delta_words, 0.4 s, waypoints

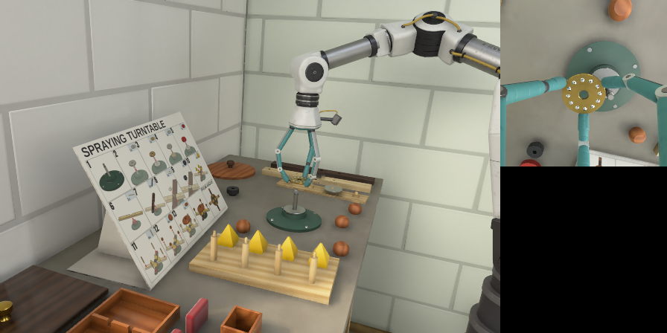R 155 364 1052, 0 100 0, -53 0 -85, 52, tips 0 -32 199, 28 17 199, -29 16 199. Base. Camera 1270, 2 30 95, 100 -5 0

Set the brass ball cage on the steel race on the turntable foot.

R left 12 up 7 near 39 tipaway 0 close 15t500513497i485491496m517490495 B500500500
